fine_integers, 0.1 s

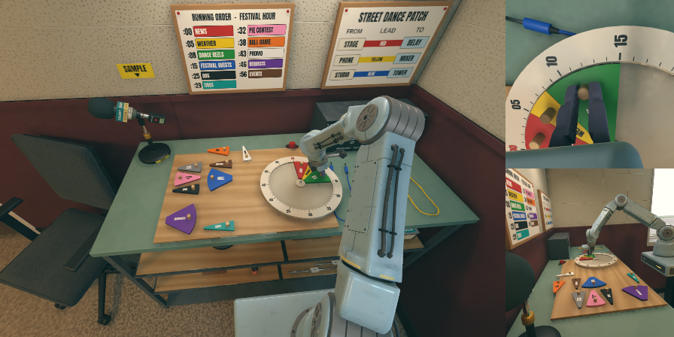R 613 -176 55, 7 -41 -91, -99 -17 0, 12. Camera 21 177 702, 71 -7 -71, -9 -100 0
61261,-17613,5512,21627,-18229,4695,1236

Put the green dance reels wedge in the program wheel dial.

61201,-17693,5508,21657,-18084,4775,2255
